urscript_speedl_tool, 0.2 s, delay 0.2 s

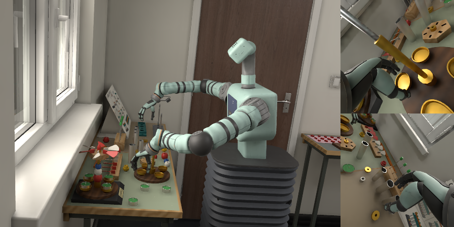R -89 527 2017, 0 100 1, -88 1 -48, 51, tips 13 8 105, 20 71 106, 6 71 105. L -76 648 1541, -1 100 0, 90 0 -43, 53, tips 13 -6 105, 20 -72 105, 5 -72 105. Base. Camera 689, 2 23 97, 100 -9 0

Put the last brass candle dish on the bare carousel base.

speedl(in_tool([0.000, 0.000, 0.000, 0.00, 0.00, 0.00]), a=5) # right
rq_move(93) # right
set_thumb([0.000, 0.000, 0.000]) # right
set_index([0.000, 0.000, 0.000]) # right
set_middle([0.000, 0.000, 0.000]) # right
speedl(in_tool([0.000, 0.001, -0.012, -0.02, 0.01, 0.00]), a=5) # left
rq_move(88) # left
set_thumb([0.000, 0.000, 0.000]) # left
set_index([0.000, 0.000, 0.000]) # left
set_middle([0.000, 0.000, 0.000]) # left
set_base([0.000, 0.000, 0.00])
